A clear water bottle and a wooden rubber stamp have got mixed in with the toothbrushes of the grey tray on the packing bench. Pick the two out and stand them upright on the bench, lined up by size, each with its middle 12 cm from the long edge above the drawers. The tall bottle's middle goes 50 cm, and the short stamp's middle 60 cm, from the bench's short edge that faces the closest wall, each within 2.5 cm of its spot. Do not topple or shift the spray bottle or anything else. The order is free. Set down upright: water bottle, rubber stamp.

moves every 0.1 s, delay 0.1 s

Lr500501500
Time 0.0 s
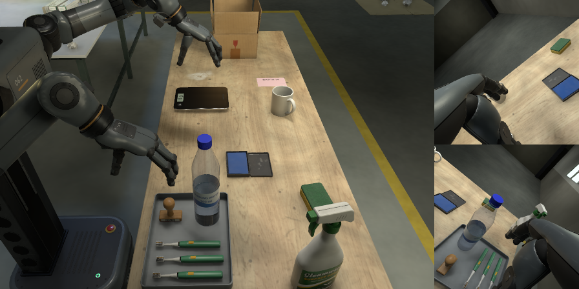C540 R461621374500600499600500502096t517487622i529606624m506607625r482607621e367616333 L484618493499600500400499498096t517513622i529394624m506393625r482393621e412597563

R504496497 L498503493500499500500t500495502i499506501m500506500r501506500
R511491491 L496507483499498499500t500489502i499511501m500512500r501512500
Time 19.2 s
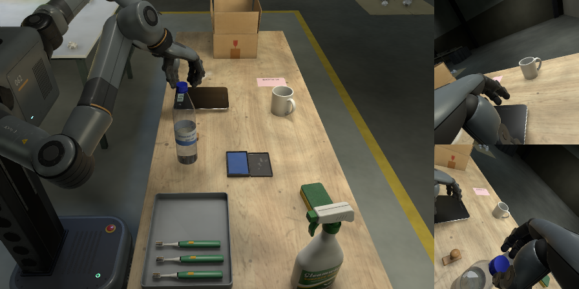C540 R474615458500600500586500552039t518518624i526575625m506574624r485570621e423611371 L473648521528595486416517449078t516501624i528407625m506406625r483407621e382582580

R516472473t500486500i501514500m500515500r499516500
R519475469t500491500m500510500r499513500
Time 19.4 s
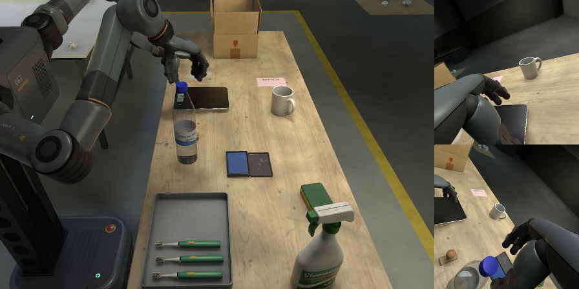C540 R477609454500600500586500552059t517508623i527584624m506584625r484581621e423608371 L473648521528595486416517449078t516501624i528407625m506406625r483407621e382582580

R518478470500499500500
R516481473
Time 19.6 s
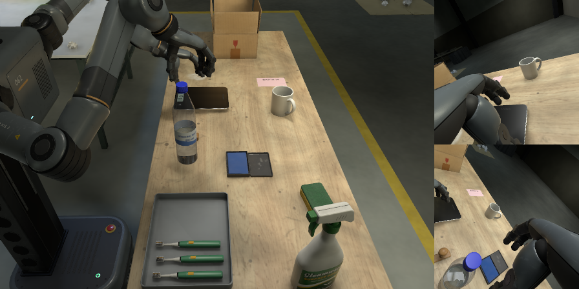C540 R481603447500600500586500551074t517501623i528592625m506592625r483591622e423606370 L473648521528595486416517449078t516501624i528407625m506406625r483407621e382582580

R514484477
R512486480
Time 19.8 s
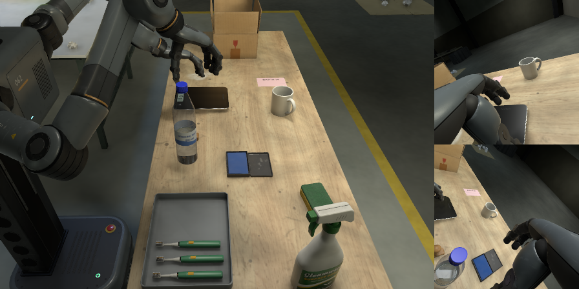C540 R485599441500600500585501552077t517499623i528593624m506594625r483594621e422604369 L473648521528595486416517449078t516501624i528407625m506406625r483407621e382582580

R509489483
R507492487
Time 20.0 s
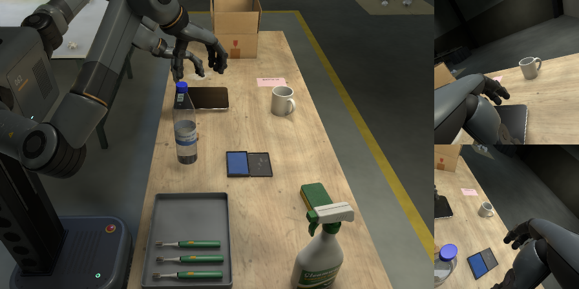C540 R487596437500600500585501552078t517499623i528593624m506594625r483594621e422602368 L473648521528595486416517449078t516501624i528407625m506406625r483407621e382582580

R504495493
hold
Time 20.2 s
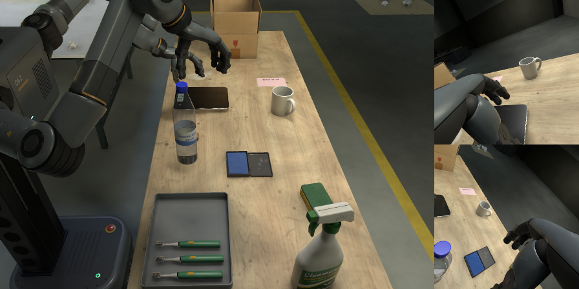C540 R489594434500600499585501552078t517499623i528593624m506594625r483594621e421601368 L473648521528595486416517449078t516501624i528407625m506406625r483407621e382582580

hold
R500500501501500500500
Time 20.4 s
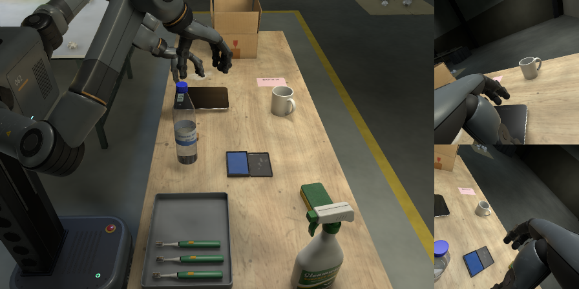C540 R489594433500600499585501552078t517499623i528593624m506594625r483594621e421601368 L473648521528595486416517449078t516501624i528407625m506406625r483407621e382582580

hold
hold
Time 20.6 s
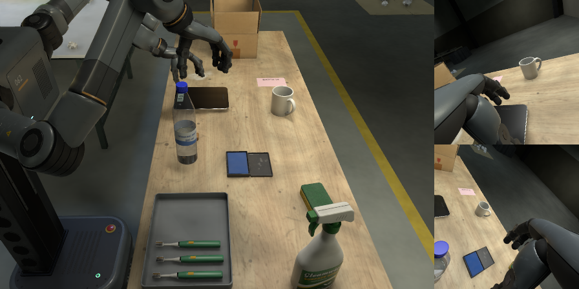C540 R489594433500600500585500552078t517499623i528593624m506594625r483594621e421601368 L473648521528595486416517449078t516501624i528407625m506406625r483407621e382582580

hold
hold
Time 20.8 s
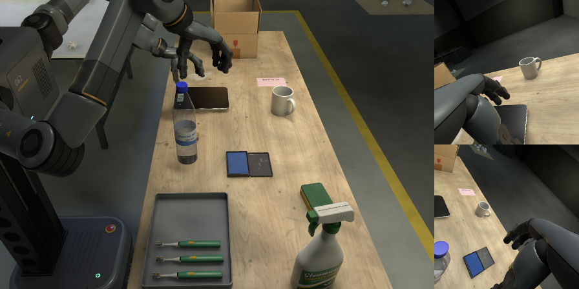C540 R490594433500600500585500552078t517499623i528593624m506594625r483594621e421601368 L473648521528595486416517449078t516501624i528407625m506406625r483407621e382582580

hold
hold
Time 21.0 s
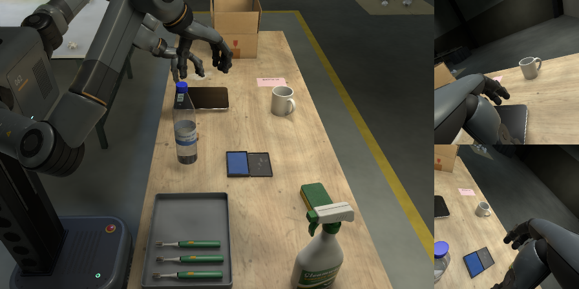C540 R490594433500600500585500552078t517499623i528593624m506594625r483594621e421601368 L473648521528595486416517449078t516501624i528407625m506406625r483407621e382582580

hold
hold
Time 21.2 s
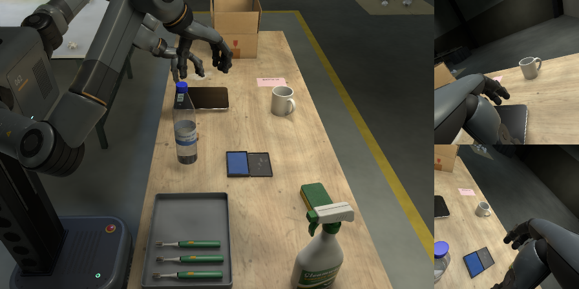C540 R490594433500600500585500552078t517499623i528593624m506594625r483594621e421601368 L473648521528595486416517449078t516501624i528407625m506406625r483407621e382582580

hold
hold
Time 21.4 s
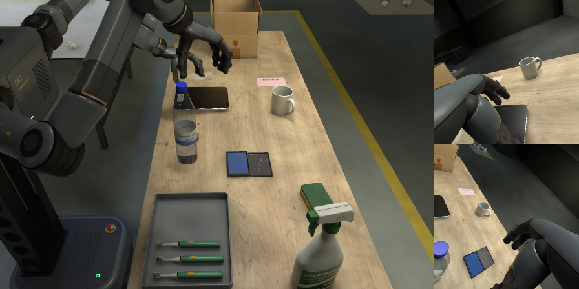C540 R490594433500600500585500552078t517499623i528593624m506594625r483594621e421601368 L473648521528595486416517449078t516501624i528407625m506406625r483407621e382582580

done
